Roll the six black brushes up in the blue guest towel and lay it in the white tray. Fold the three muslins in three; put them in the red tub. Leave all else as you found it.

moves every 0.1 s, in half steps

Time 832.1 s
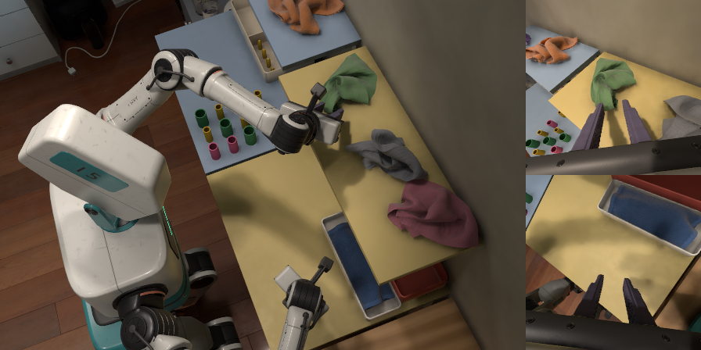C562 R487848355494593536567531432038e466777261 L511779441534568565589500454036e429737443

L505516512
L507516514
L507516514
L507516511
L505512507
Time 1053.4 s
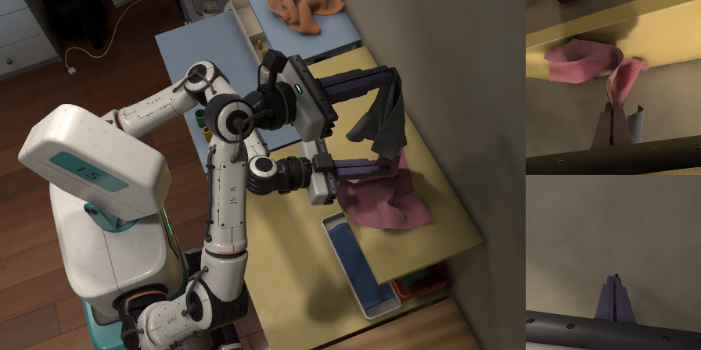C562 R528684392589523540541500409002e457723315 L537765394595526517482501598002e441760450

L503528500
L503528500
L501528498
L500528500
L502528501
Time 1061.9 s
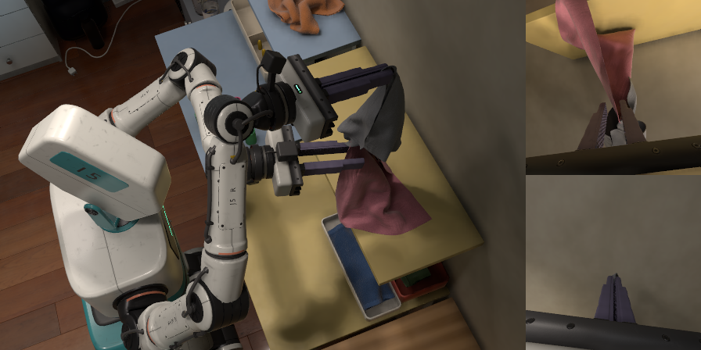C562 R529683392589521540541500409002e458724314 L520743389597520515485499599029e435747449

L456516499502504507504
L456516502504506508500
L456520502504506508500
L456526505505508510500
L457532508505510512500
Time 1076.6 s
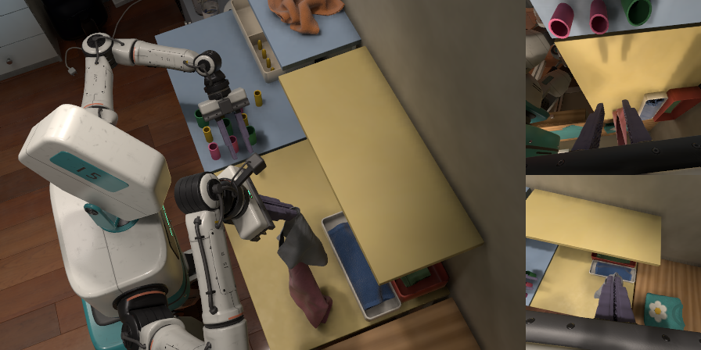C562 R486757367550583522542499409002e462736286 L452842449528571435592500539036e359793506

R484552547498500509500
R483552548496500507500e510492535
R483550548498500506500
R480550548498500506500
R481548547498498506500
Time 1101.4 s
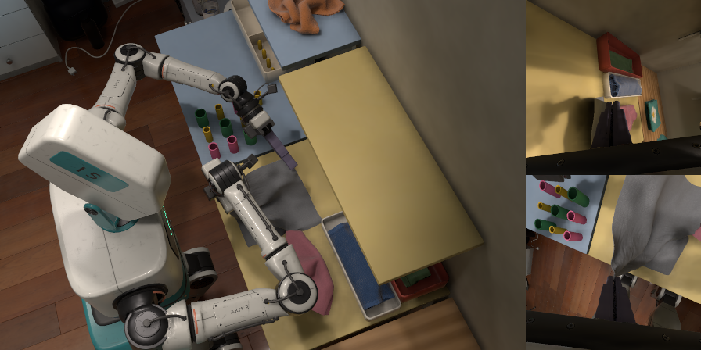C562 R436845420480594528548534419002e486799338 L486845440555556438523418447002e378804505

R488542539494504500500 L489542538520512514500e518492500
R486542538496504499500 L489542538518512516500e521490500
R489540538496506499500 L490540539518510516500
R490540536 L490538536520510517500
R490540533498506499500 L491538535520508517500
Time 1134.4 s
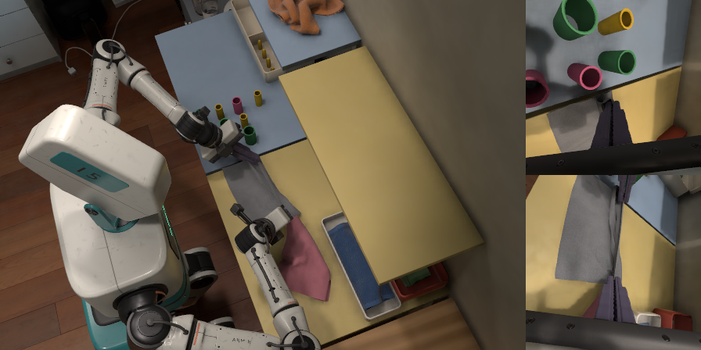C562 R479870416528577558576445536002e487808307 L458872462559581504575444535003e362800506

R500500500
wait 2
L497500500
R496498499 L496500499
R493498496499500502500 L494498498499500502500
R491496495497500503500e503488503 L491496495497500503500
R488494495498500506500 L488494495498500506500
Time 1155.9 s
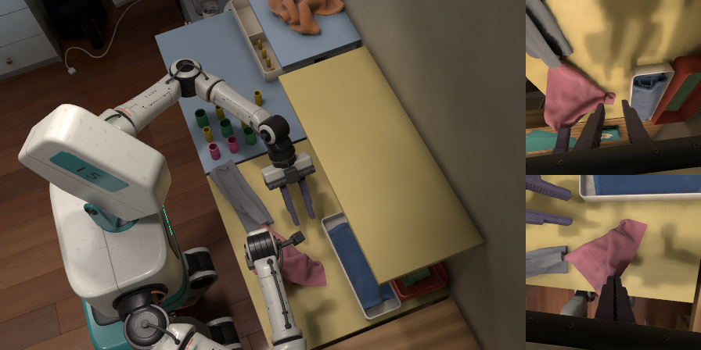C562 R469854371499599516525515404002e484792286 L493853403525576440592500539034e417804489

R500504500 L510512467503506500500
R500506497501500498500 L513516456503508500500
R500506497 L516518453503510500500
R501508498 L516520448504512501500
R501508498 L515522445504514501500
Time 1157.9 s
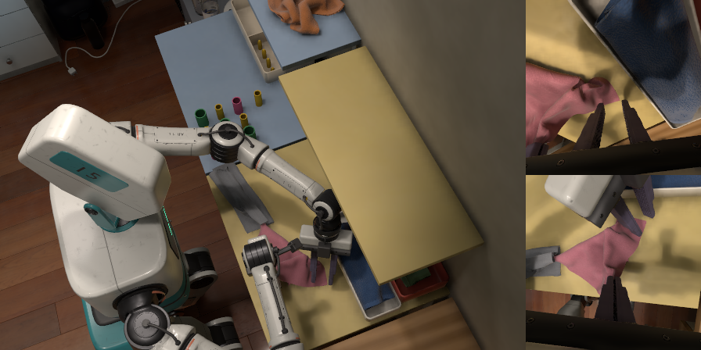C562 R469861369502599517525515405002e483794284 L503873367493591460598500482034e446804437

L498516499506504500500
L498516499506506500500
L500516500505506497500
L500514500504504498500
L500512500504502498500
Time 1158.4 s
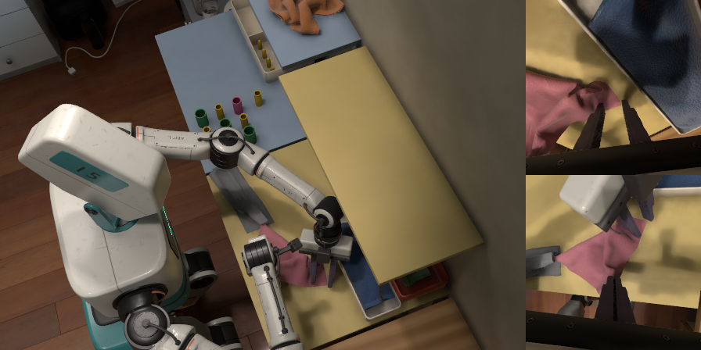C562 R469861369502599516525515405002e483794284 L503877367492593464598500478034e446804433

L500508500503502500500
hold
hold
L500506500500500500496
hold
hold
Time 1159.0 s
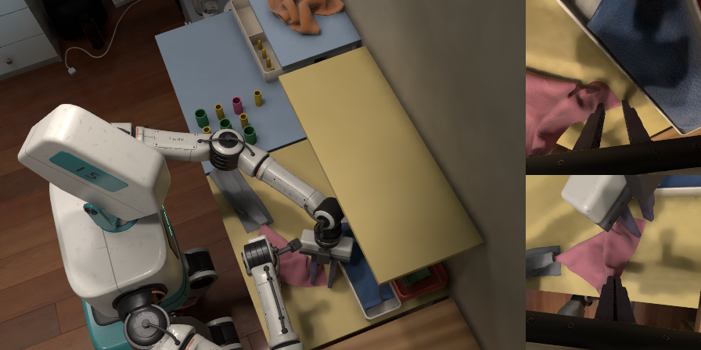C562 R469861369502599517525515405002e483794284 L503877367491593465597500477031e446804432

hold
L500506500500500500495
hold
hold
L500506500500500497495
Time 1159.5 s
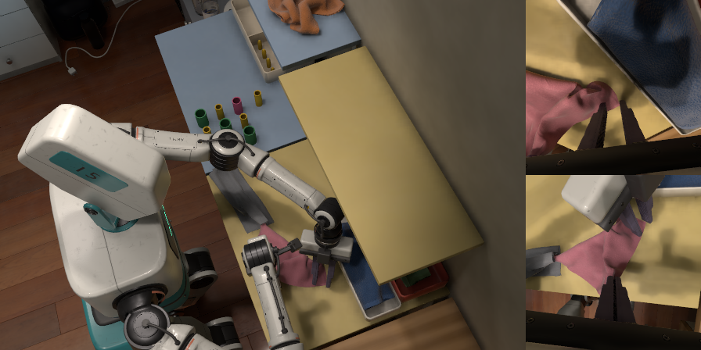C562 R469860369502599517525515405002e483794284 L502877367491593465597501477021e446804431

hold
hold
hold
L499506502500500500496
hold
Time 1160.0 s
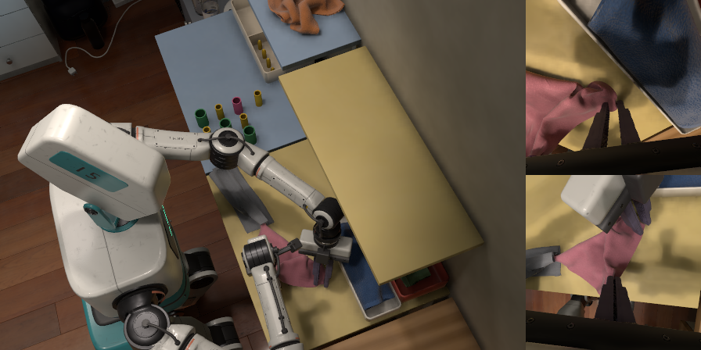C562 R469860369502599517525515405002e483794284 L502877367492593465597500477017e446804433

hold
hold
L500506500500498500496
hold
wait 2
L499506502500500500496
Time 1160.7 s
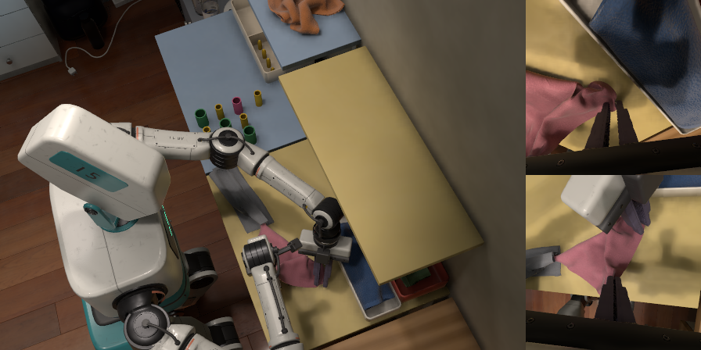C562 R469860369502599517525515405002e483794284 L502877367492593465597500478013e446804433

hold
hold
hold
L500506500500500500497
hold
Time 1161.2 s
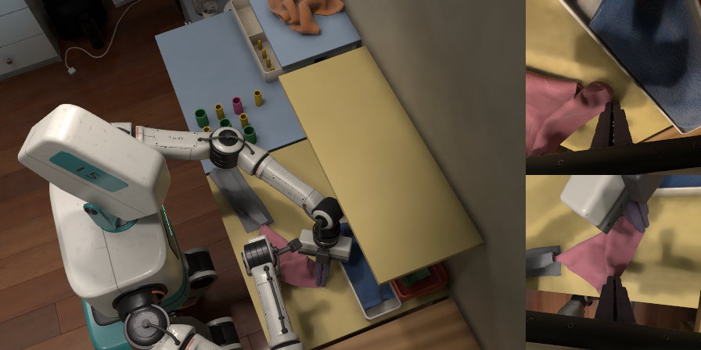C562 R469860369502599517525515405002e483794284 L502877367492593465597499477003e446804433

L499506502502500501504
hold
L499506502500500500495
hold
hold
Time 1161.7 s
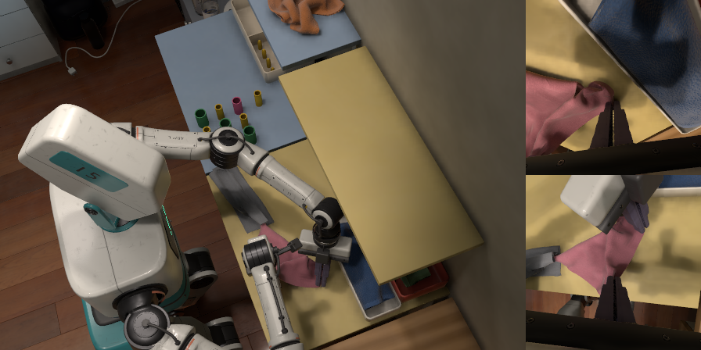C562 R469860369502599517525515405002e483794284 L502877367492593465597499477004e446804433

hold
hold
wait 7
R501504496 L499502502499498502500
R502506491 L499500504
R499508489 L499496504497498500500
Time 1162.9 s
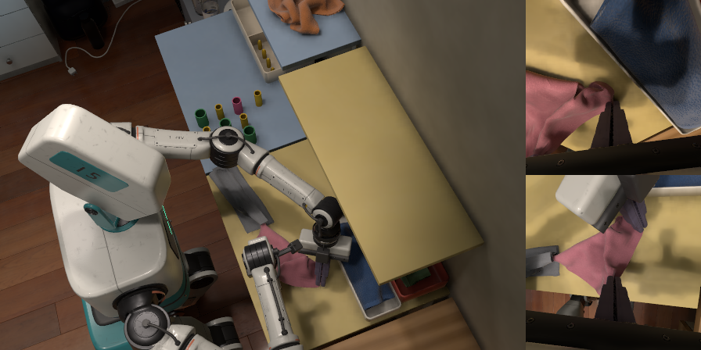C562 R469861369502599516526515405002e483794283 L502877367492593465597500478003e446804434

R500508487 L499492504496498502500
R502508486 L500488503496496502500
R500510484 L500488503496496502500
R499512483 L499488504494498500500
R500512482 L499490504494498500500
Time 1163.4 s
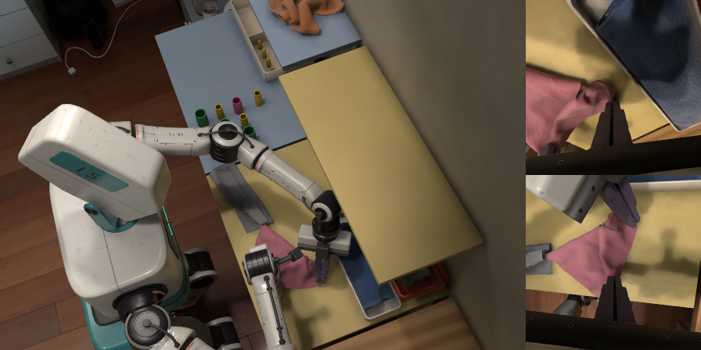C562 R469864364502599517526515405002e480795279 L502874368492592461598500480002e446804438

R503510481 L499490504496496502500
R503510481 L497490503496496502500
R501512480 L496488505494496500500
R501512480 L496488505494496500500
R501510480 L498492506494496500500
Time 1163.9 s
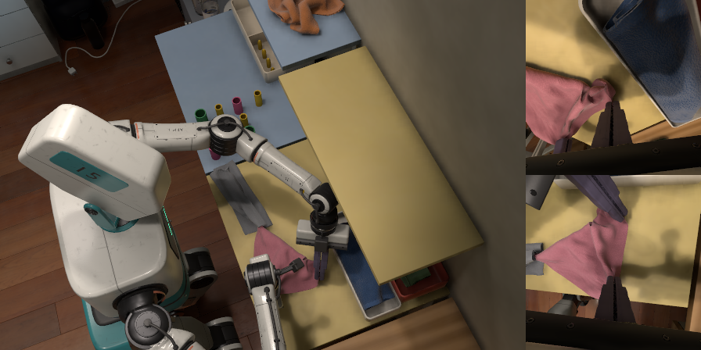C562 R470866359502599517525516405002e477796273 L501872370493590457599500484002e445804443

R503510481500498500500 L499492504496498502500
R504510483 L497492503496498502500
R503510484500498500500 L499492502496496502500
R503508484 L497494503494496500500
R502506486500498500500 L499496504
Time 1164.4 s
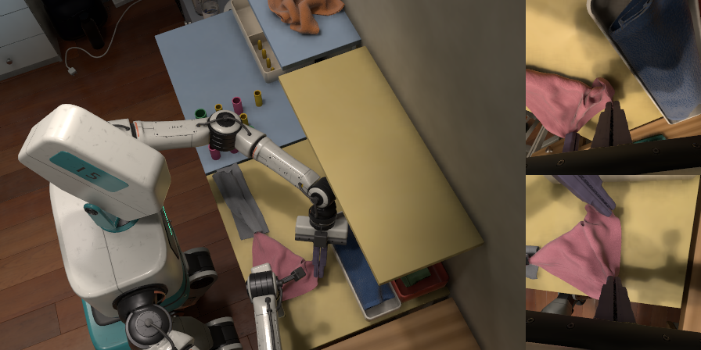C562 R471869354502599517527516405002e473796268 L501869371493588452599500487002e444805447

R502506488 L499498502497498500500
R502506491500498500500 L499498502
R502504494
hold
hold
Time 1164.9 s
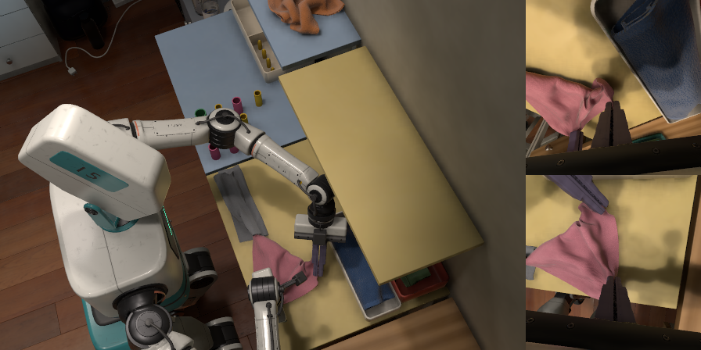C562 R471870352502599517528515405002e471796266 L500869371494587451599500488002e444805448

hold
R503504497500498497500 L502498501497498500500
R505508497501496496500 L502496504494494500500
R508510496500496494500 L502496507494492500500
R510512495500496494500 L502496507494492500500
R512512495501496493500 L504494508494492500500
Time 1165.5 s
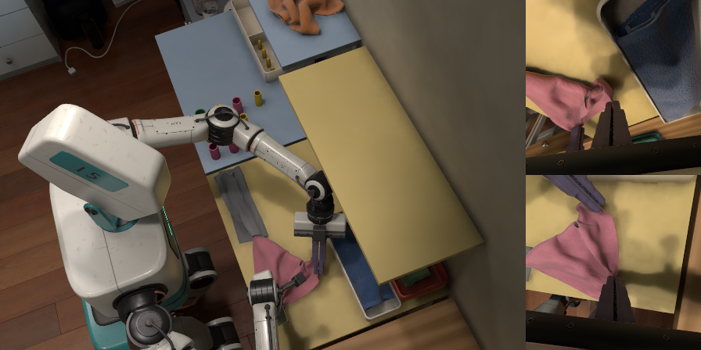C562 R473873351505598517531514406002e470797265 L501868372496585447600500493002e442806452

R515512495499496492500 L504492508492492501500
R515512497499496492500 L504492511492490501500
R517512499501496490500 L502494513492488501500
R518510500501496490500 L503494515492488501500
R518508500501496490500 L504492514493488499500
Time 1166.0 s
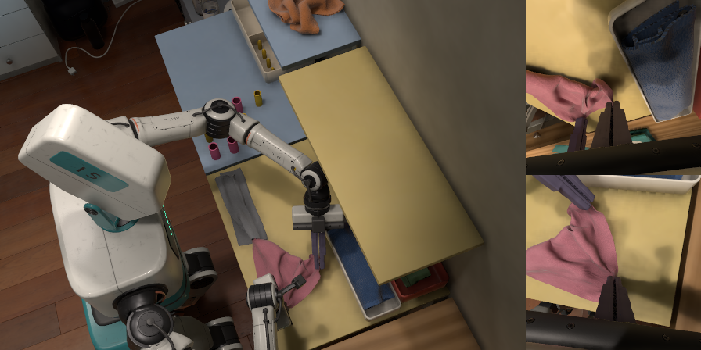C562 R477876351513598517536512407002e470798265 L502866375501581441600500502002e439808459

R520506504501496490500 L503490515493488499500
R520506504502496491500 L504490517493490499500
R520506504502496491500 L503492518493490499500
R520506504502496491500 L501492517494490500500
R520504504501498493500 L501492517494490500500
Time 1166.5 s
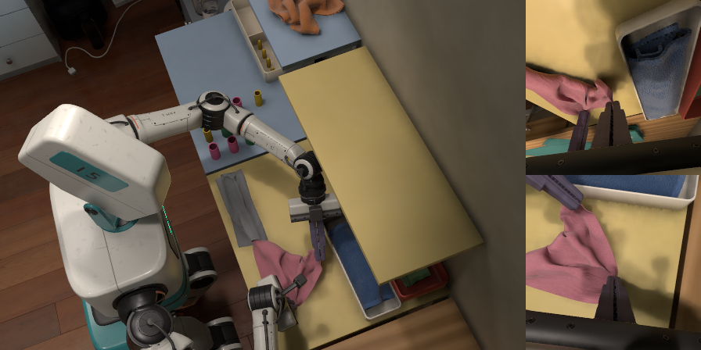C562 R483877352520596520540510409002e469799265 L502863380508577436599500512002e435810466

R519504506501498493500 L503494515494490500500
R518506507501498493500 L502494513496492499500
R515506504501498496500 L504494511497494500500
hold
hold
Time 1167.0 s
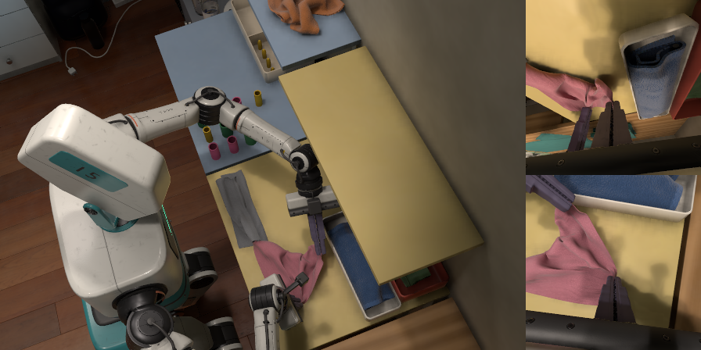C562 R486877353524595521542509410002e470799265 L503862383512574434598501519002e433810470

hold
R497500500497500503500 L494498500498500499500
R493494499496500505500e509490508 L488496498
R489488501496498507500 L487494497
R484484500495498509500 L484494494497500500500
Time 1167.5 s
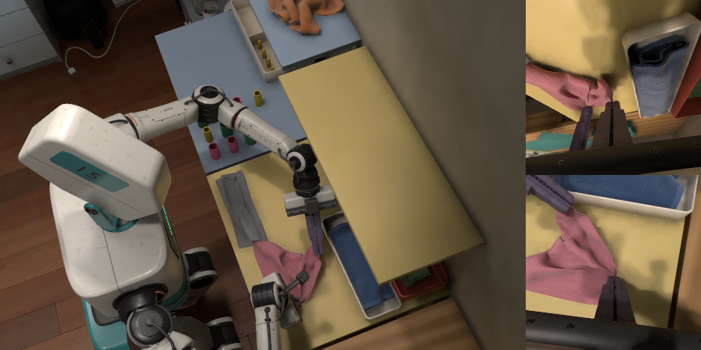C562 R485876353521596519542509410002e471798266 L501861383513574434598500519002e432810471

R483484499495500509500 L483494496
R483484499497500510500 L480496496497500500500
R480486499495498512500 L478496495496500499500
R479490497494498513500 L477498493
R476494498494500513500 L475498495497500500500
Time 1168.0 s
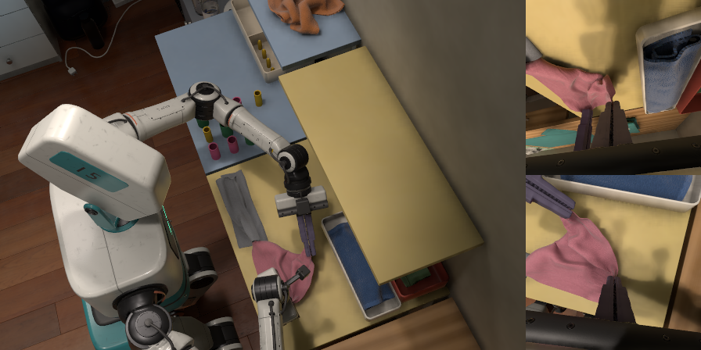C562 R480872352511598515542509410002e473796268 L495860381513572432598500519002e428811475

R473498498494500513500 L474500494496500499500
R471502497494500513500 L474500494494500500500
R470502495493500515500 L474500494494500500500
R467502496493500515500 L474502494496500499500
R467502496493502515500 L473502495496500499500
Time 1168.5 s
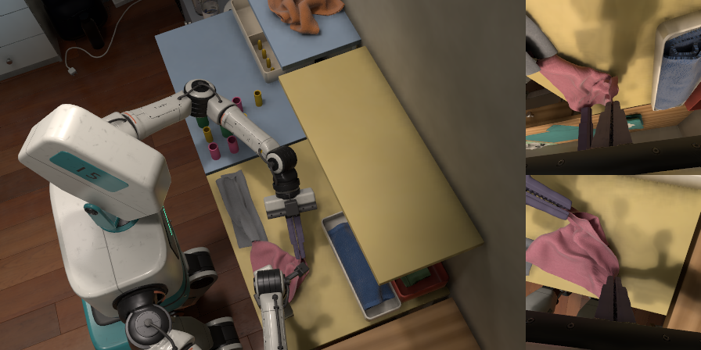C562 R472872351498600509541509409002e475796271 L488860379514569429598500519002e424814479

R465502494494502513500 L474502496
R465502494494502513500 L475504495496500499500
R467502493495502512500 L474506494494500500500
R468502494497502510500 L474506496494500500500
R467506493497502510500 L477506496496500499500
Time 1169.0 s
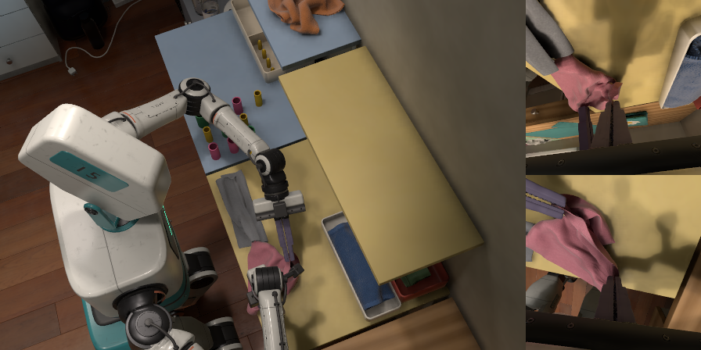C562 R462872350487599504538509408002e476797272 L481861378514566426598501519002e419816482

R467510493498504509500 L481510497
R473512495498504506500 L488512498497500500500
R484512497 L494514498
R493516499499500502500e503500503 L500514500
R498518499 L502512501
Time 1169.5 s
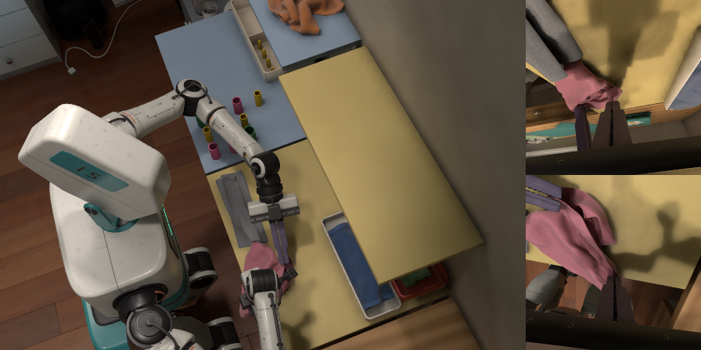C562 R457876349482598502535509407002e476799273 L478864378514564425598501519002e417819483

R501512498 L500508500
hold
hold
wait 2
R504504501500502497500 L504498501
R508504499500502494500 L509498502
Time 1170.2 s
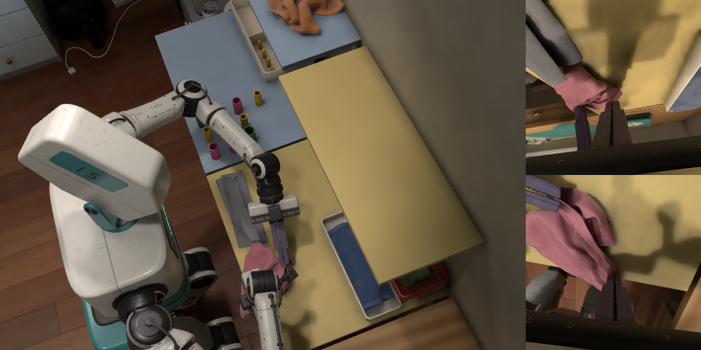C562 R457877349483599503535509407002e476799273 L479865378514564425598501519002e417819483

R513506500500500494500 L513498503
R514506502501500493500 L513498503
R517506501501500490500 L515498504501500498500
R521504503502500488500 L516496503
R523504504503500490500 L517496504503500500500
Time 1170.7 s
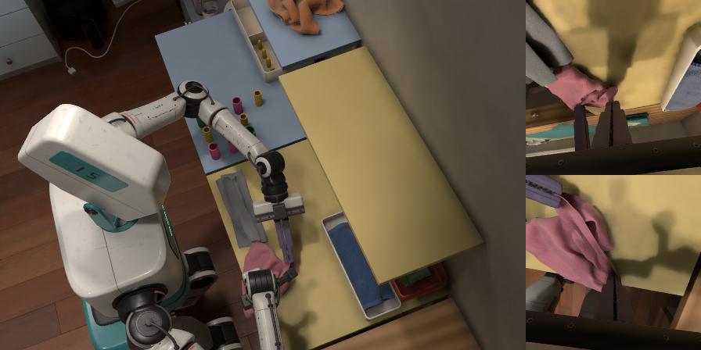C562 R460877349490599504536507407002e476799273 L482864379514564425598500519002e419819482

R523506504503500490500 L519496506504500501500
R525506505503500490500 L519496506504500501500
R527504505503500487500 L519498506506498502500
R529504503504500485500 L520496507507498501500
R529506503505500488500 L520496507507500501500
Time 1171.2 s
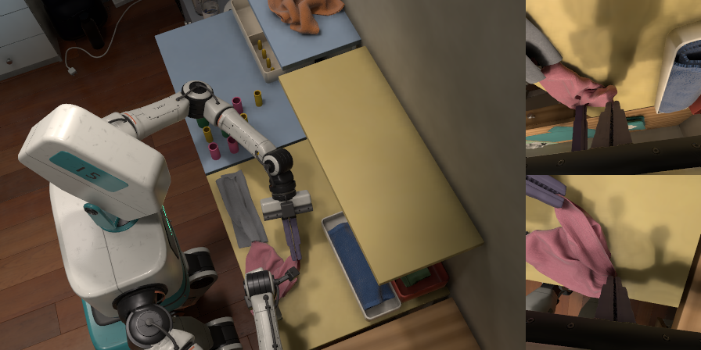C562 R466877351499600507536507407002e475799272 L487863380514568428598501519002e422816480

R529504503505500488500 L520498504
R527504505505498488500 L522498505503500500500
R526504506505498488500 L520496507504500501500
R527504505505498488500 L519496506
R526504504505498488500 L519498506503498500500
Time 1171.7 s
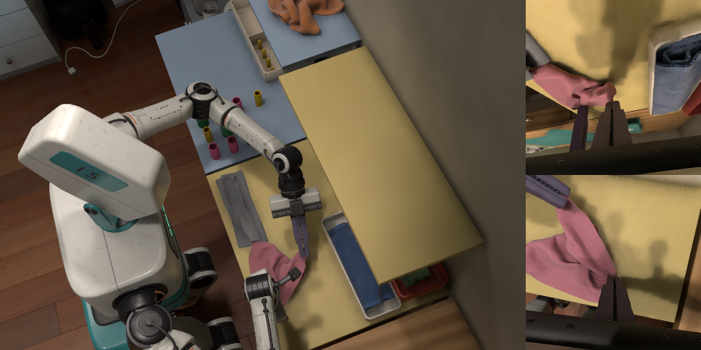C562 R474877352510599512539507408002e474799270 L492862382513571431598500519002e426814477

R524504502505498488500 L518498507503498500500
R523502504503498490500 L516496506503500500500
R520502504502498491500 L515498504503500500500
R520502504502498491500 L513500506
R519502503504498493500 L513498506502500501500
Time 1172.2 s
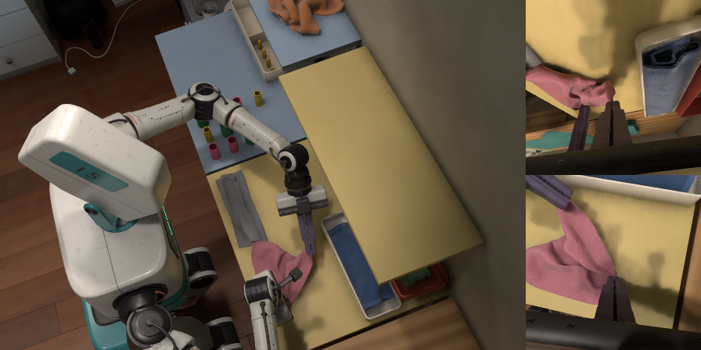C562 R479877353518597515541507409002e473799269 L496862383513572432598500519002e428812475

R516502503504498493500 L512498505502500501500
R514502502502498494500 L510498503
L506500502
R504502501
R503502500
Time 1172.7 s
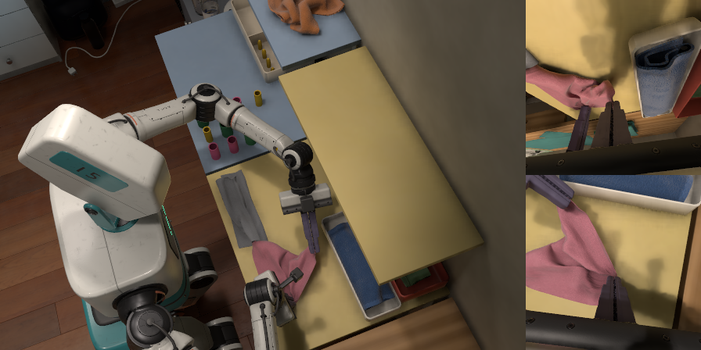C562 R481877354522596518542507410002e472799268 L499861384513573433598500519002e429812474

hold
hold
L500506497503502500500
L500514494
L496518492503504500500
R501502498500500497510 L496522492504506501500
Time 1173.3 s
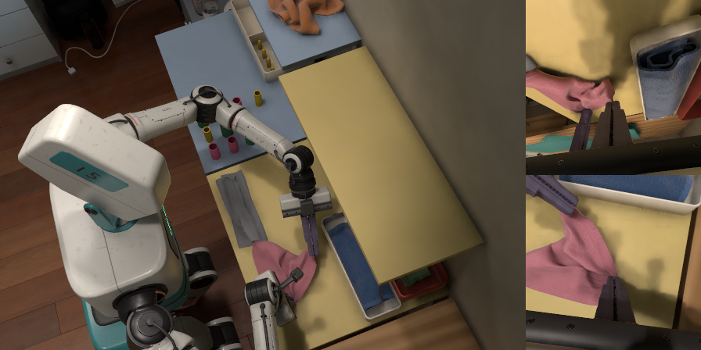C562 R482877354522596518542507410002e472799268 L498864383511574434599500516002e430812473

R501502498500500497506 L498522490504506501500
R501502498500500500508 L496522489504504501500
L496520492504504501500
R502500501500500500504 L497516495503504500500
hold
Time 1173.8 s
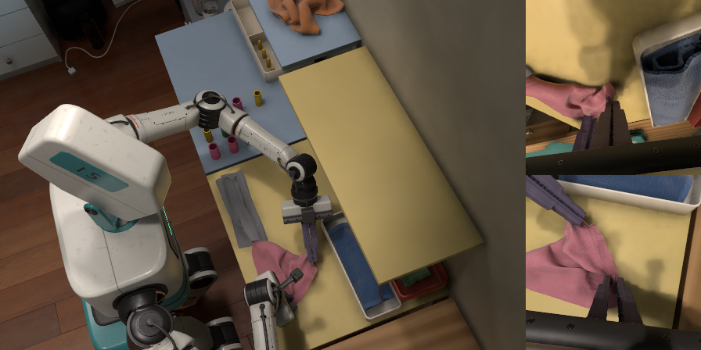C562 R482877354522596518542507410016e472799268 L497869381508577436599500512002e432813469

R500500500
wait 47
R500498500500500500505
hold
hold
hold
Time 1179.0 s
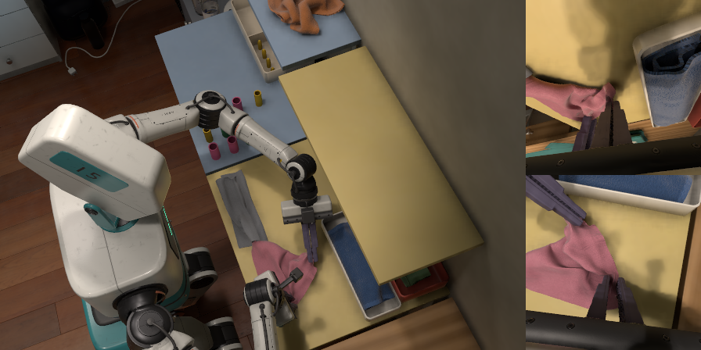C562 R482877354522596518542507410021e472799268 L497869381508577436599500512002e432814469

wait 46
R500500500500500500504
hold
R501500498
hold
hold
hold
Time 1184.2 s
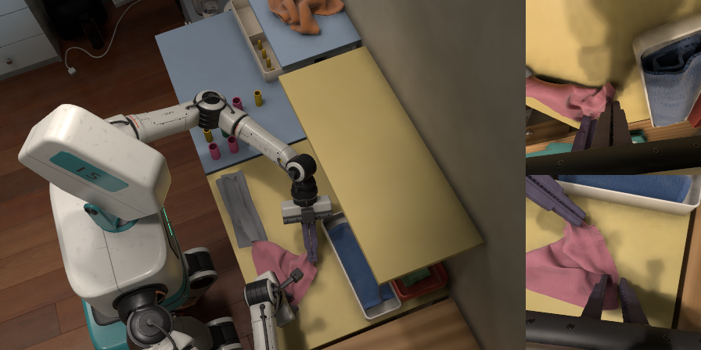C562 R482877354522596518542507410025e472799268 L497869381508577436599500512002e432814469

R500498500500500500505
R498492499500502500500
R500484497500502500503
R500474497498504499500e504484501
R498470496498506499500
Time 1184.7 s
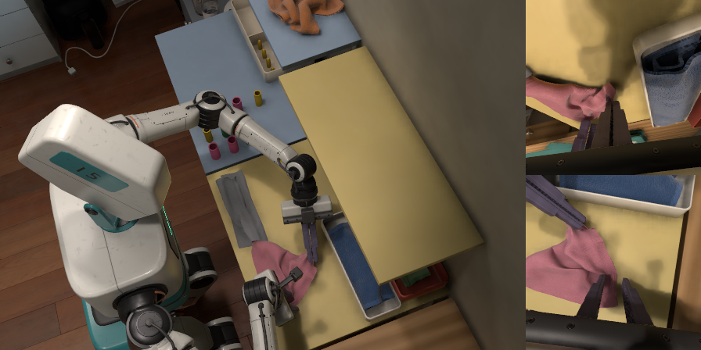C562 R482873353523596517540506409033e472798268 L497869381508577436599500512002e432814469

R495472496497506500500
R495478496497506500500
R494484495497506500500
R492490494498506499500
R490492494497504497500
